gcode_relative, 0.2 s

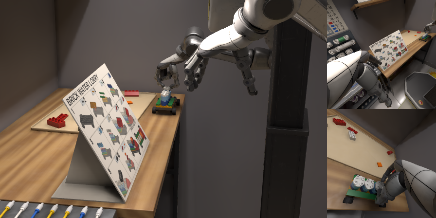R 369 -366 94, -2 -3 -100, 98 -19 -1, 12, tips 16 30 122, 18 70 123, 7 47 71, -11 45 64. L 30 500 345, -7 -33 -94, -98 19 0, 104, tips 9 10 133, 25 -112 135, 6 -113 135, -11 -113 131. Base. Camera -87 1430 578, 24 -92 -30, -97 -26 2

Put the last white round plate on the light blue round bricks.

T1 G91 G1 X-0.4 Y-0.2 Z-1.7 A0.0 B0.0 C0.0 S0.0
